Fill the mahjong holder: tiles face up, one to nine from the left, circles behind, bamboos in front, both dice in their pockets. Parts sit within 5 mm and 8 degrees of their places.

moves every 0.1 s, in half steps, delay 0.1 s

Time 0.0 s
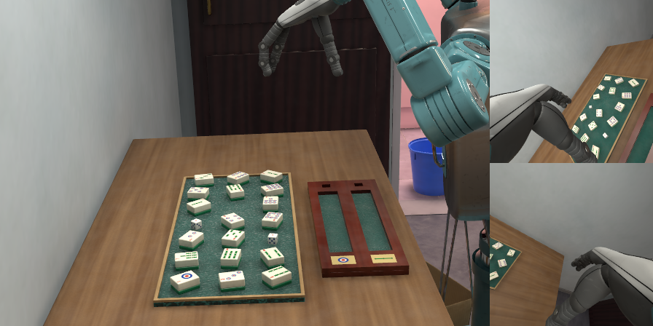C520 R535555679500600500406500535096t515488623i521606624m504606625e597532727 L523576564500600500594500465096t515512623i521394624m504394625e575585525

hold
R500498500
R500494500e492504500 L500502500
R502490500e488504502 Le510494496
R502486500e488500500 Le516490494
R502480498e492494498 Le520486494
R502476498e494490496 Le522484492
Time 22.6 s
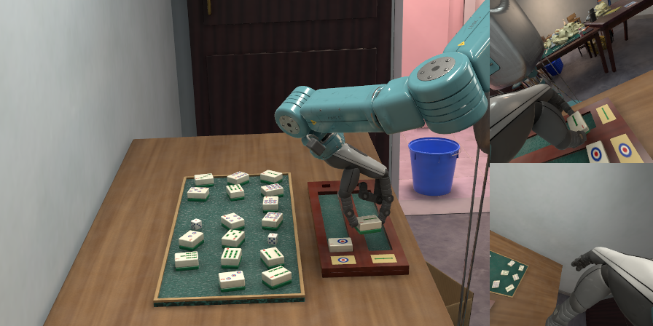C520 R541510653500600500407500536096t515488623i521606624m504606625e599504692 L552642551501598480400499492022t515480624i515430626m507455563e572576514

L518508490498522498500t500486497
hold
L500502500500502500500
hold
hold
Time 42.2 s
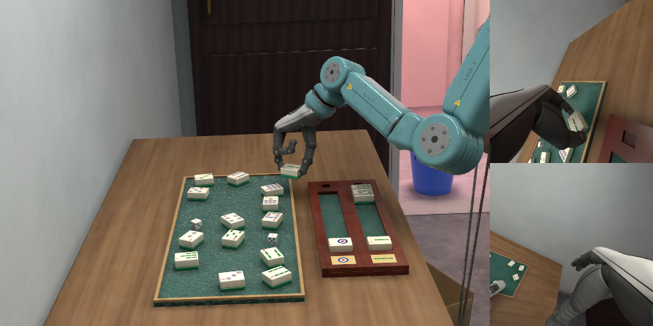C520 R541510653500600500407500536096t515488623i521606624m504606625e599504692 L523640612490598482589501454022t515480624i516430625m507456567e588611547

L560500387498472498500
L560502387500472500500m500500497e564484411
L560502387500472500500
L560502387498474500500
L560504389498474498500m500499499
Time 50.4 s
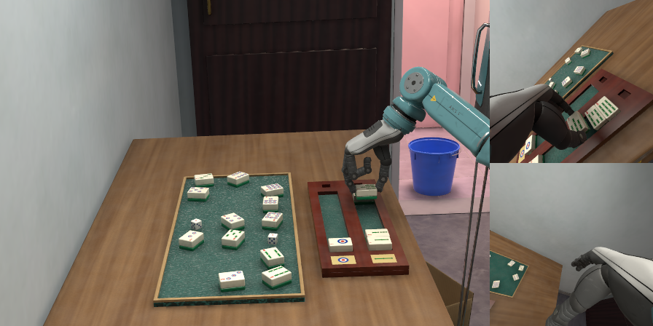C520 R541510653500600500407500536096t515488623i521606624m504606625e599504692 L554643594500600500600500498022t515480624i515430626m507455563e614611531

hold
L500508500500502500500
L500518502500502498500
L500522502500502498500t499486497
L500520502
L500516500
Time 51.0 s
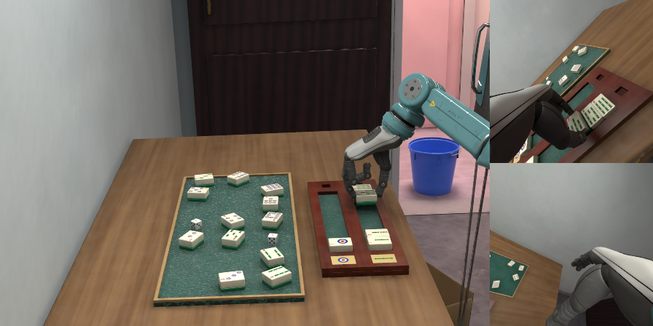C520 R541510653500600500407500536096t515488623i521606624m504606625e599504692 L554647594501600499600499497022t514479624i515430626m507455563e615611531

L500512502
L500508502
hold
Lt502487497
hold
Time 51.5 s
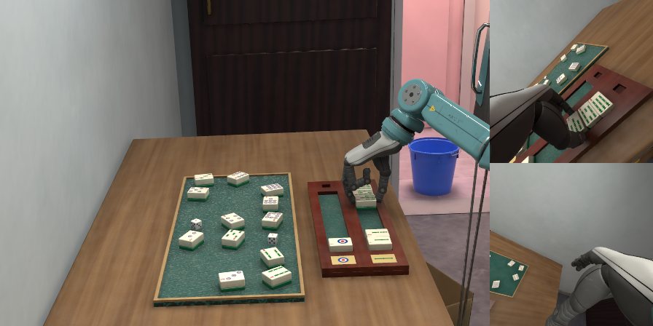C520 R541510653500600500407500536096t515488623i521606624m504606625e599504692 L554649594501600500600499497022t514479624i515430626m507455563e616611531

Lt502490498i502511497
L500502502t500496500i501504500
L500504504t499500500i500499500
Lt499501500i499499500
Lt500502500i500498500
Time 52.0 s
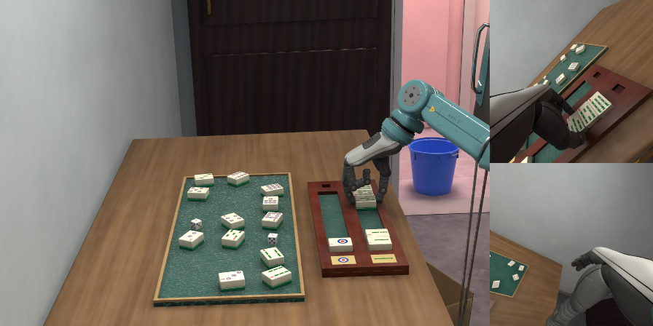C520 R541510653500600500407500536096t515488623i521606624m504606625e599504692 L554649595501600500600499497025t514481624i515428626m507455563e616611531

L500494500t500502500i500498500
L500488500t500505500i500493500m500500502
L492476504500498500500t500509500i500489499m500501506
L478466508502494500500t501506500i501492499m500502507
L448464523508488500500m500501507
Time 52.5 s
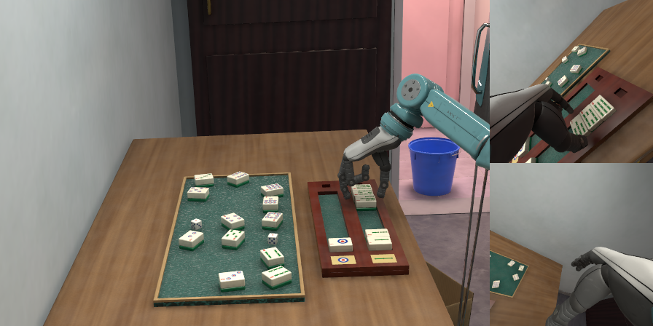C520 R541510653500600500407500536096t515488623i521606624m504606625e599504692 L552645596501600500600499499037t514489624i515418625m507457568e613612533

L421470535512480502500i500499500m499500505e441518563
L401480546514474502500e431516577
L391490550514472502500m500499502
L389496552514472504500
L393498550514472506500m500500501
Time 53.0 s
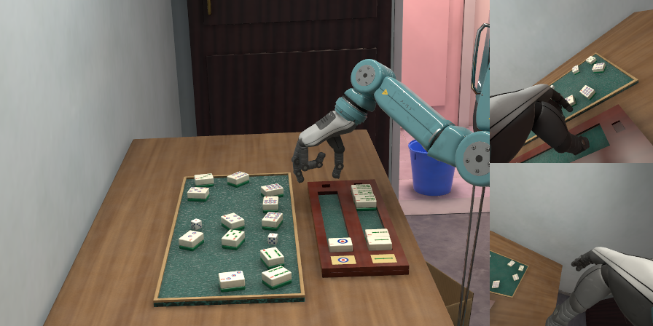C520 R541510653500600500407500536096t515488623i521606624m504606625e599505692 L527640608498599512598499521038t515489624i515417625m506456574e597616554

L407504542514476506500e445486559
L427508533510482506500e447480531
L452510521506488504500e464484515
L476510508504494502500e484494508
L492508504502498502500e498500502
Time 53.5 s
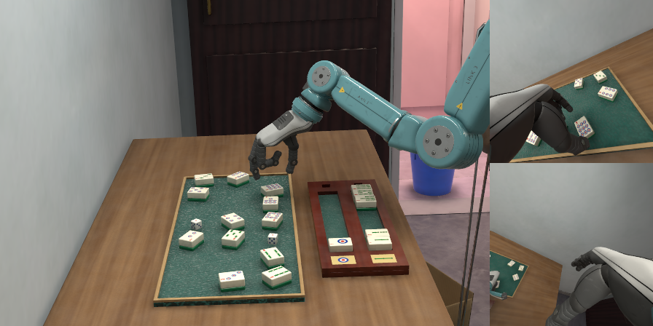C520 R540510653500600500407500536096t515488623i521606624m504606625e599505692 L510642616493598519594500535038t515489624i515417625m506457574e586612564

hold
hold
hold
L500514498t500497500i500503500
L500526498500498500500t500495500i500506500
L502532500
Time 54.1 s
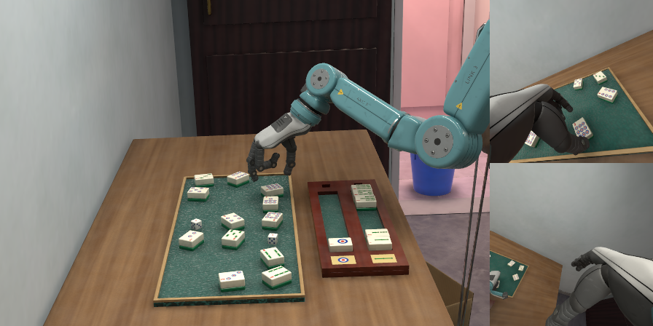C520 R541510653500600500407500536096t515488623i521606624m504606625e599504692 L509644616493598519594500535036t515488624i515419625m506457574e587613563

L500528500t500496500i500505500
L500522500t500496500i500505500
L500516500i500505500
Lt500496500i500504500
Lt500496500i500504500
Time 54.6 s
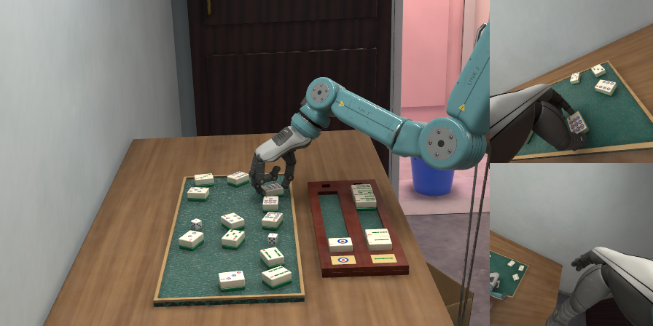C520 R541510653500600500407500536096t515488623i521606624m504606625e599505692 L509650616492598519593500536026t515482624i515427625m506457574e588613564

L500490500t500496500i500504500
L502480500t500499500i500501500
L508470498500502500500t501494499i501506499m500500498
L518464494500508500500t501489498i501511498m500500497
L542466487500518500500t501488497i501513497m500500497
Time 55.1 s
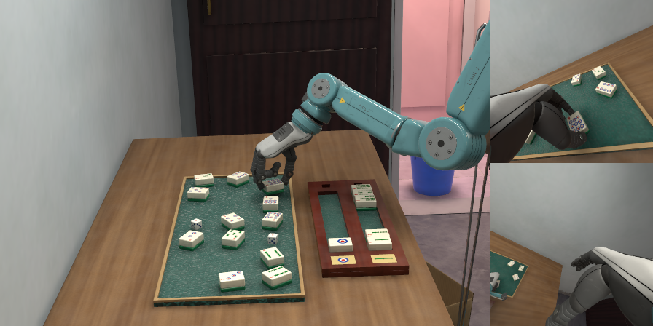C520 R540510653500600500407500536096t515488623i521606624m504606625e599505692 L511645616493598520594500535022t515480624i515428625m506457573e588613562

L566474483500528500500t501487497i502514497m500500497e529506439
L584486478500534500500i502514497m500500497e541504423
L590496478500536500500m500500497e547500419
L580506481500532498500i501513497m500500497
L564512485500526498500
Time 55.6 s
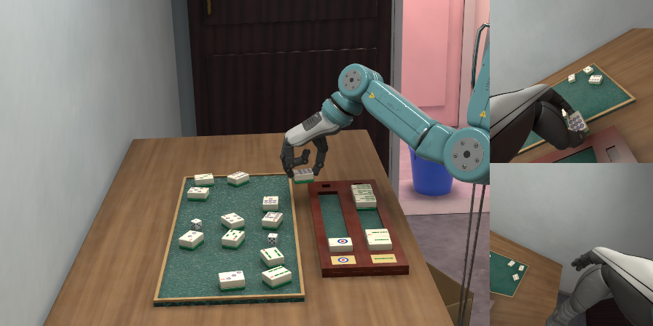C520 R541510653500600500407500536096t515488623i521606624m504606625e599505692 L530641611497598521600501509021t515479624i516429625m506457568e599614544

L540510489500516500500t501487498m500500497
L520508494500508500500
L506504498m500500497
hold
L500500500
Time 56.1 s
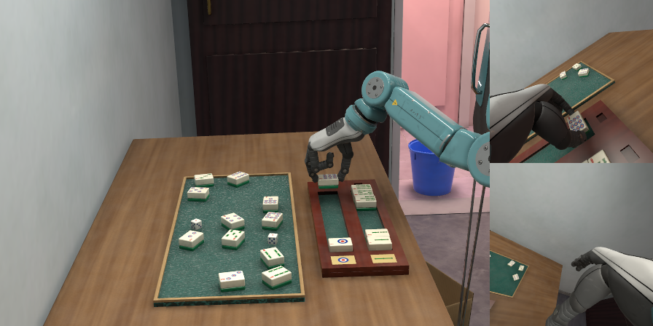C520 R541510653500600500407500536096t515488623i521606624m504606625e599505692 L538643609500598521600500498021t515479624i515429625m506456563e602613538

Lm500499499
L500502500
L500510500
L502518500
L502520500
L500520502
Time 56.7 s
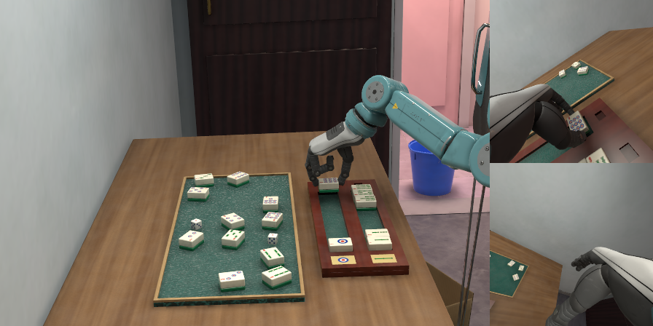C520 R541510653500600500407500536096t515488623i521606624m504606625e599505692 L538646609500598521600500498022t515479624i515429625m506456563e603613538

L500518502
L500514504
hold
hold
hold
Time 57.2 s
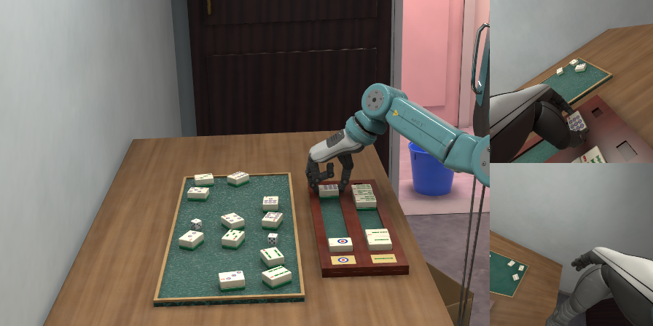C520 R541510653500600500407500536096t515488623i521606624m504606625e599505692 L538649609500598521600500498022t515479624i515429625m506456563e604614539

L500502500t500493499i501507499
L500504500500502502500t500499500i500500501
Lt500501500i500499500
L500500500500500500500t500502500i500499500
L500494502t500502500i500498499
L498488500t500503500i500498500
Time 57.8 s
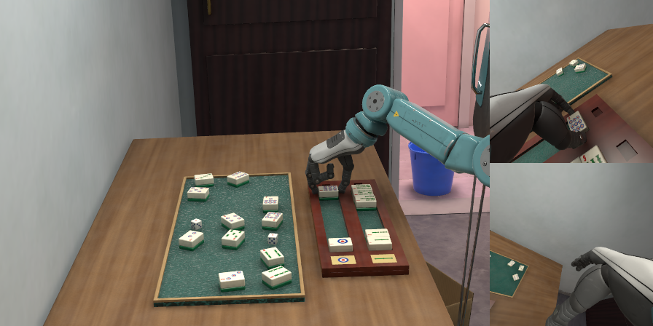C520 R541510653500600500407500536096t515488623i521606624m504606625e599505692 L538649609500598521600501498025t515481624i515427626m506456563e604614539

L492476494500496500500t500508500i500492500m500501504
L480466484500490500500i500491500m500502507
L451464467500478500500m500502507
L423470447500466500500m500500506
L405482432500456500500m500499505e458492515
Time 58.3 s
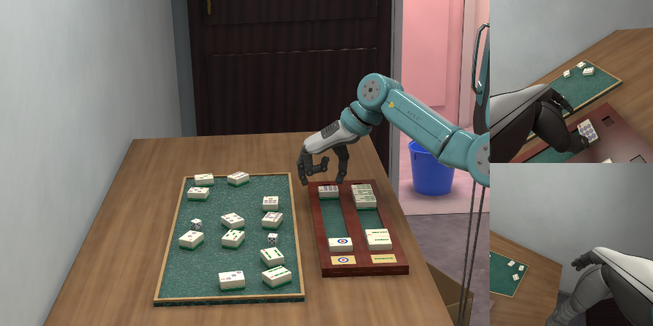C520 R541510653500600500407500536096t515488623i521606624m504606625e599505692 L530642604497598521600501509036t515489624i515418625m506458570e599613541

L395490424500450500500e452490519
L391494422500448500500e448490527
L391498424500448500500e445488533
L391500424498450500500e439482535
L391500424498450500500e431474537
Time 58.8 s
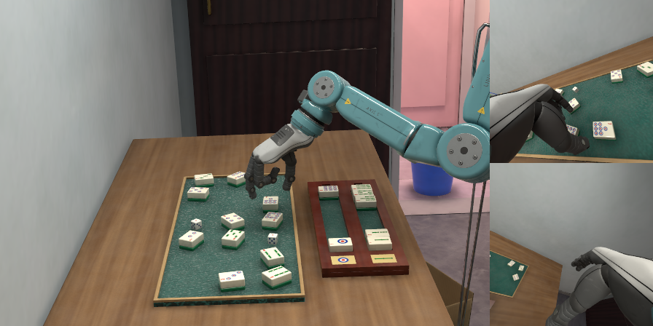C520 R541510653500600500407500536096t515488623i521606624m504606625e599504692 L502640584489598518585500552038t515490624i515417625m506457574e585610548

L393500422500448502500
L397500426500450502500
L409504438498458502500
L427506451498466502500
L455510469498480500500
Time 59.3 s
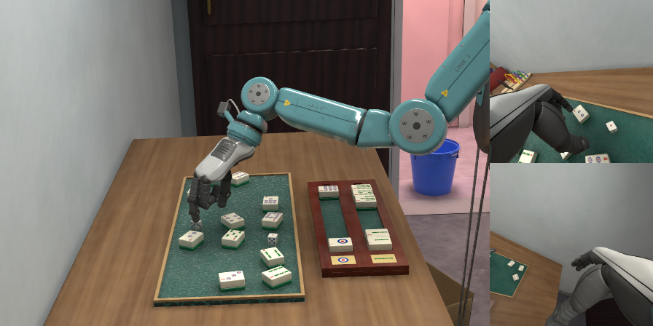C520 R540510653500600500407500536096t515488623i521606624m504606625e599504692 L475641566483598512556499583038t515490624i515417625m506457574e566598558

L478510484498490500500
L492506494
hold
L500500500500500502500
hold
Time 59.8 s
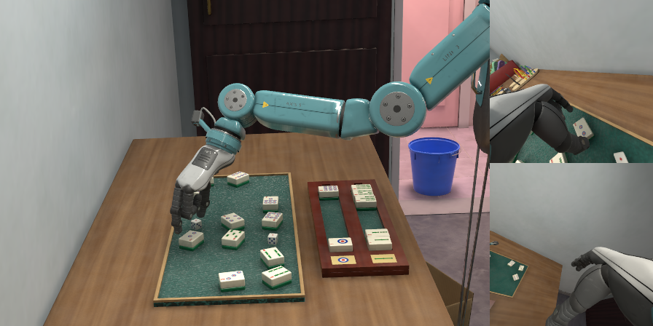C520 R541510653500600500407500536096t515488623i521606624m504606625e599505692 L471642562482598510550500587038t515490624i515417625m506457574e563596560

L500502500t500497500i500503500
L498514500t500495500i500505500
L500528500500498500500t500495500i500505500
L500532500t500496500i500505500
L500528500t500496500i500505500
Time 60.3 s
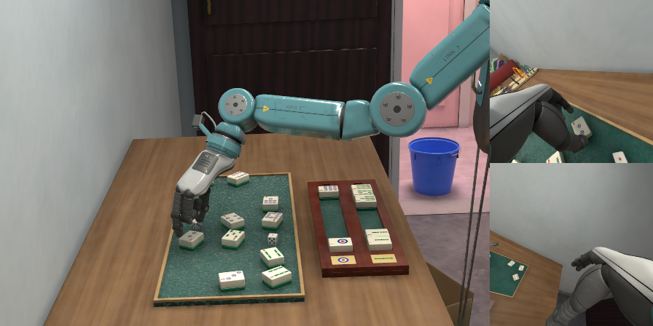C520 R541510653500600500407500536096t515488623i521606624m504606625e599505692 L470646562481598510549500587031t515485624i515422625m506457574e563596561

L500522500i500505500
L500516500t500496500i500505500
Lt500496500i500505500
Lt500496500i500505500
L500490500t500498500i500503500
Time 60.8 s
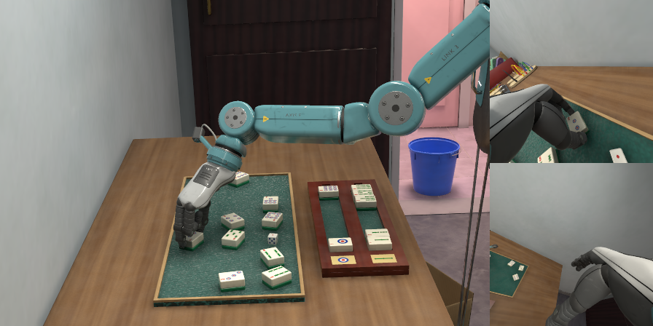C520 R541510653500600500407500536096t515488623i521606624m504606625e599504692 L470650562481598510549500587023t515481625i515428626m506457574e563596562

L502480500t501493499i501507499m500500498
L510470500500504500500t501488498i502512497m500500497
L524466498500510500500t501487498i502512497m500500497
L552468493500524500500t501485497i501514497m500500497
L578474491500538500500m500500497e576546417
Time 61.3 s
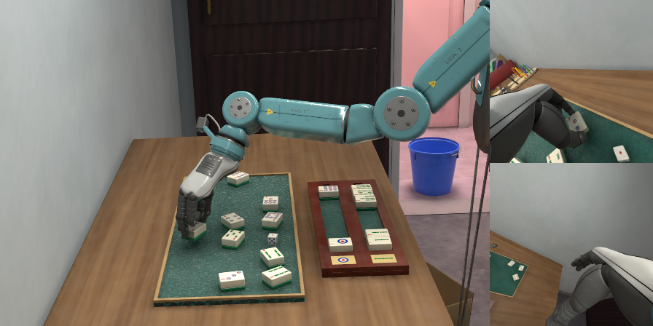C520 R540510653500600500407500536096t515488623i521606624m504606625e599504692 L476643562482598512556500583022t515480625i516430625m506457570e569601555

L602482488500550500500m500500497
L620490488500558498500m500500497
L630494488500562498500
L630498488500562498500m500500497
L628502488502562498500e614462386
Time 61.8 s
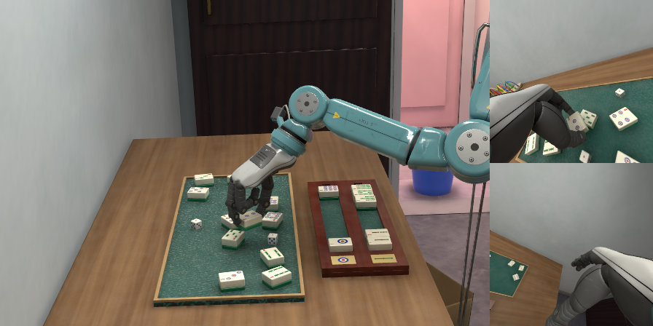C520 R541510653500600500407500536096t515488623i521606624m504606625e599504692 L504640559489598518587501549021t515479624i515430626m506457566e598606527

L628506490502562498500e608442392
L614510492500556500500m500499498
L592512492500546500500
L562512493502532498500
L534510495502518498500
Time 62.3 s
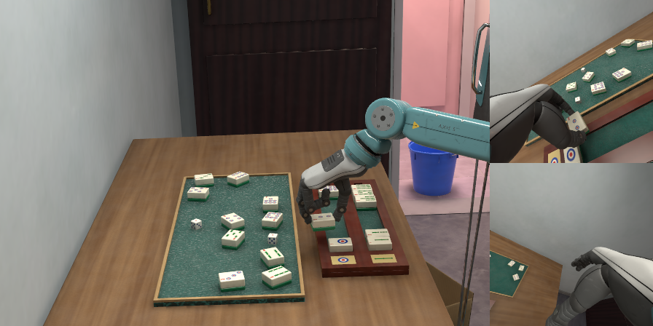C520 R541510653500600500407500536096t515488623i521606624m504606625e599505692 L533642557499598520600501503022t515479624i515430626m506456563e620592507

L512506498
hold
L500500500
hold
hold
L502506500
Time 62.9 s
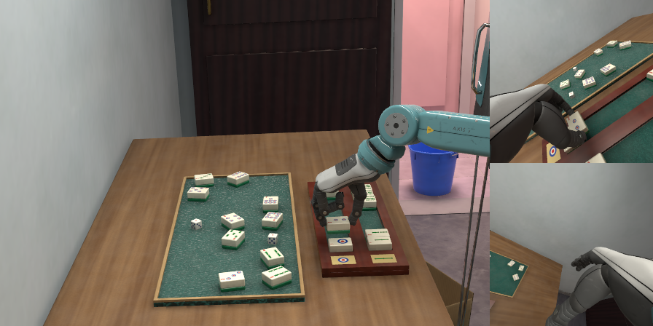C520 R541510653500600500407500536096t515488623i521606624m504606625e599504692 L536643556500598521600500498022t515479624i515430626m506456563e622591506

L502516500498502502500
L502522502
L502520502
L500518498
L500514496
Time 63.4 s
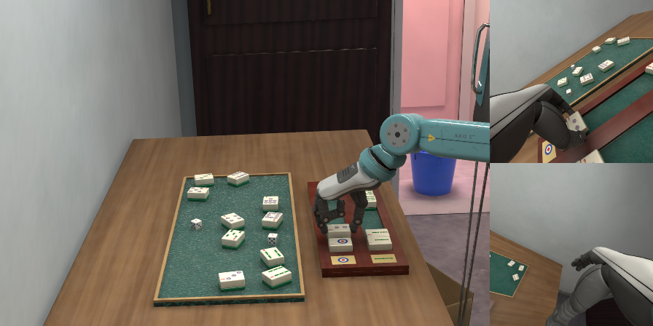C520 R541510653500600500407500536096t515488623i521606624m504606625e599504692 L537648557500598520600501497022t515479624i515430626m506456563e623592507

L500510498
hold
hold
L500500498t500488498i502513497
L500502498t500494499i501506499
Lt500501500i500499500
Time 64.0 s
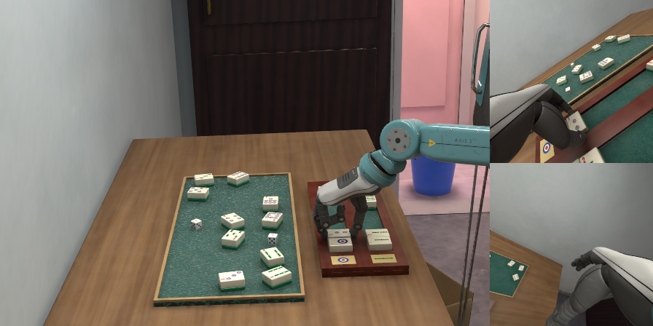C520 R541510653500600500407500536096t515488623i521606624m504606625e599504692 L537649556500598520600501497022t515479624i515430626m506456563e623593507

hold
L500494500t501501500i500498500
L498488498t500502500i500498500
L492476494t500504500i500496500
L482466488498498500500t500509500i500491500m500501505
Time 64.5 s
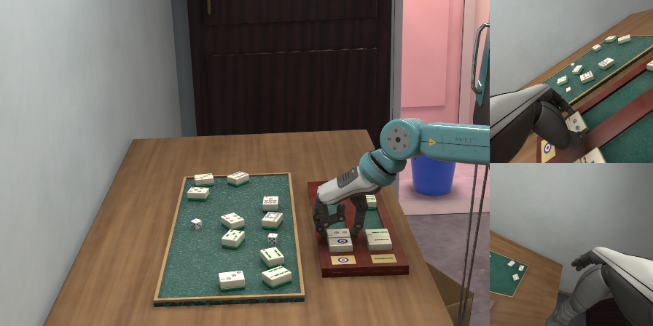C520 R541510653500600500407500536096t515488623i521606624m504606625e599505692 L536648556500598520600501497026t515482624i515426626m506456563e622592506

L459466473494496500500t500507500i500491500m500500506
L435470455492494498500m500500506
L415480444490492498500m500500506
L407488438488492500500m500501505
L407494436488490500500
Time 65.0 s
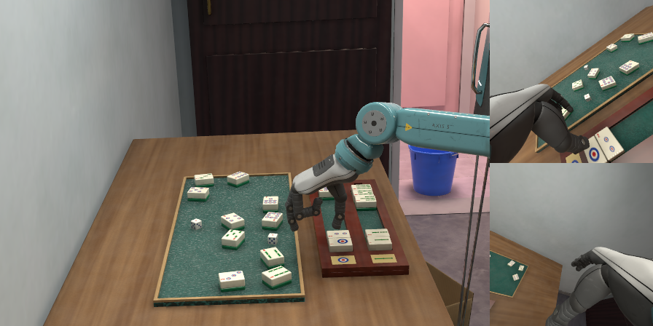C520 R541510653500600500407500536096t515488623i521606624m504606625e599505692 L521640545500599514600500502038t515489624i515417626m506456572e607587504

L407498436488490500500
L407500438488492500500
L409500440488492498500
L421504447490492498500
L437506457492494500500
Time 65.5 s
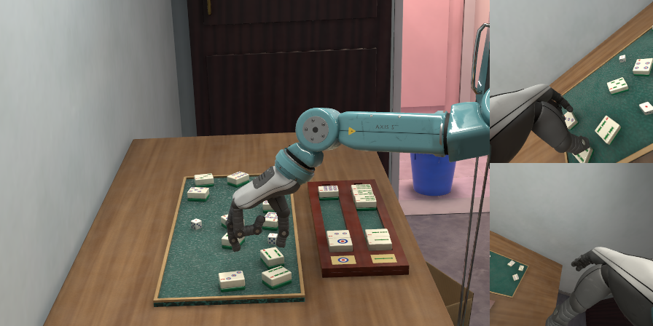C520 R540510653500600500407500536096t515488623i521606624m504606625e599504692 L496640528500600504600499510038t515490624i515417626m506457574e588585509

L464510475494496502500
L482510488
hold
L498504500
hold
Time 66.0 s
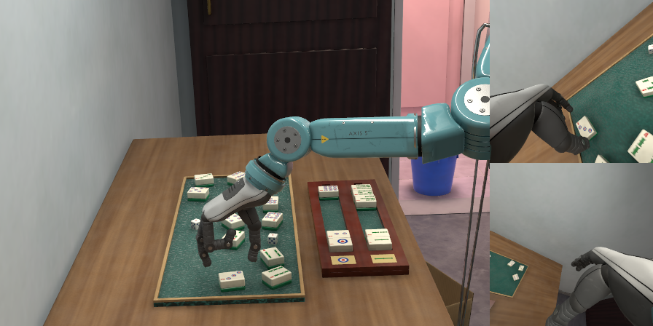C520 R541510653500600500407500536096t515488623i521606624m504606625e599504692 L489642523500600500599500512038t515490624i515417626m506457574e584586512

L500500500
L500502500t500497500i500501500
L500514500t500495500i500504500
L500526500500498500500
L500530500t500496500i500504500
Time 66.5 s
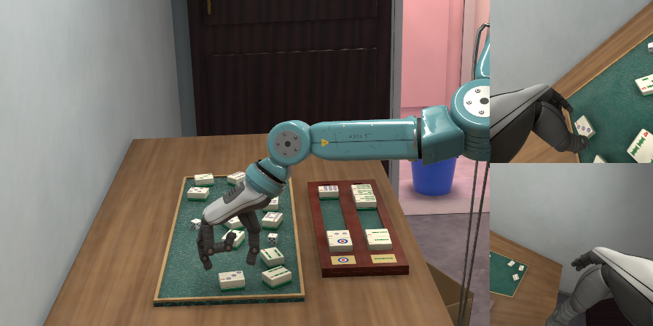C520 R541510653500600500407500536096t515488623i521606624m504606625e599504692 L489645523500600500599500513033t515486624i515420626m506457574e584587513

L502528500t500496500i500505500
L500522500i500505500
L500516500t500496500i500506500
L500508500t500496500i500506500
Lt500496500i500507500
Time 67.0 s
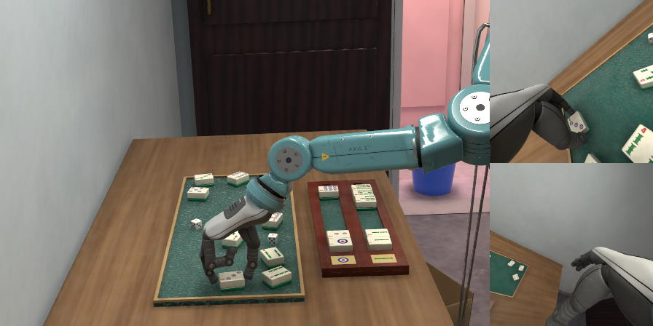C520 R541510653500600500407500536096t515488623i521606624m504606625e599504692 L489650523500600500599500513024t515481625i515427626m506457574e584589515

L500492500t500501500i500502500
L502480502t500495499i501506498
L508470506t500489498i501510497m500500497
L518464516500502498500t501485497i501513497
L541464535500504500500m500500497
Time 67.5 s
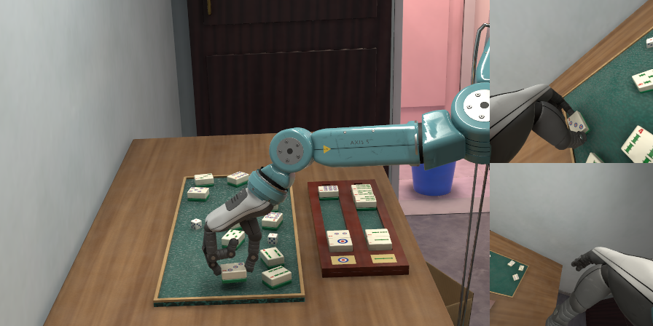C520 R541510653500600500407500536096t515488623i521606624m504606625e599504692 L491644525500600500599500513022t515480624i515430625m506457571e585587512

L565472557500506500500m500500497
L583482572500508500500i502513497m500500497
L591490580500508498500m500500497
L596496582500508498500e550506485
L596500582500510500500m500500497
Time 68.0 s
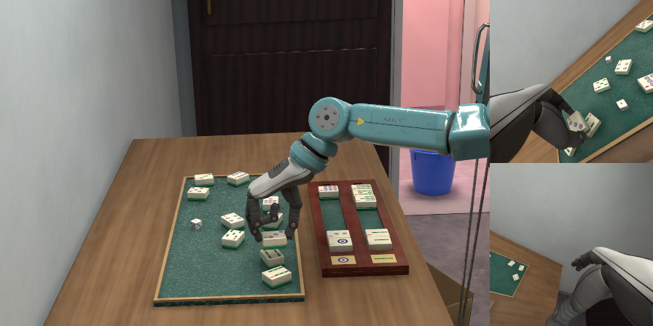C520 R541510653500600500407500536096t515488623i521606624m504606625e599505692 L512640543500600499600500506021t515479624i515430625m506457567e599587506

L596504582500510500500
L591508580502508498500
L577512569502508498500m500499498
L561512553
L539510533500504500500
